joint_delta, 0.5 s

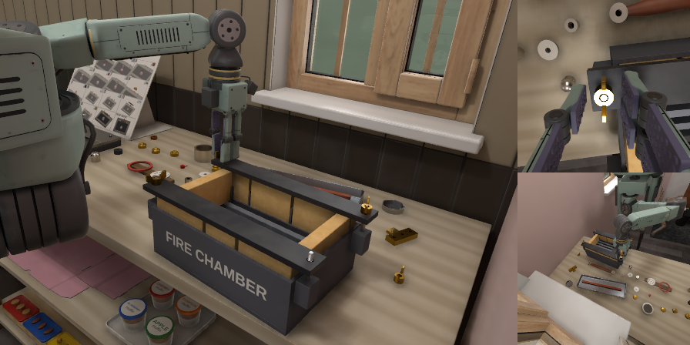R joints -68 104 78 106 73 97 -31, 679 98 157, 0 0 -100, -19 -98 0, 32. Torso joints 613. Base. Camera 55 -408 463, 76 50 -41, 57 -82 6

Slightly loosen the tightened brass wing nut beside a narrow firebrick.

R500500500500500500500468
